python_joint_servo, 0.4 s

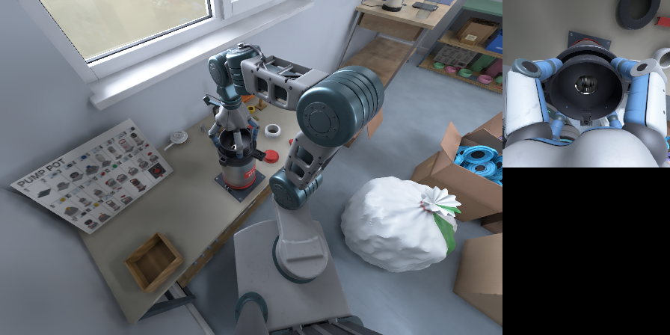R joints 2 -36 -11 118 0 73 118, 448 147 291, 0 0 -100, 11 -99 0, 114, tips 0 -66 157, 67 0 158, 0 68 158, -67 0 158. Torso joints 587. Base. Camera 9 154 785, 53 -8 -84, -14 -99 0
arm.servo_j([0.027, -0.625, -0.188, 2.060, 0.000, 1.274, 2.059])
arm.gripper.move(0.114)
arm.move_thumb(0.000, -0.066, 0.157)
arm.move_index(0.067, 0.000, 0.158)
arm.move_middle(0.000, 0.068, 0.158)
arm.move_ring(-0.067, 0.000, 0.158)
torso.move(0.587)
base.move(0.000, 0.000, 0.000)

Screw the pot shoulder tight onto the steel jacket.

arm.servo_j([-0.005, -0.579, -0.203, 2.078, 0.010, 1.267, 2.252])
arm.gripper.move(0.099)
arm.move_thumb(0.000, -0.038, 0.153)
arm.move_index(0.025, 0.000, 0.151)
arm.move_middle(0.000, 0.024, 0.151)
arm.move_ring(-0.024, 0.000, 0.151)
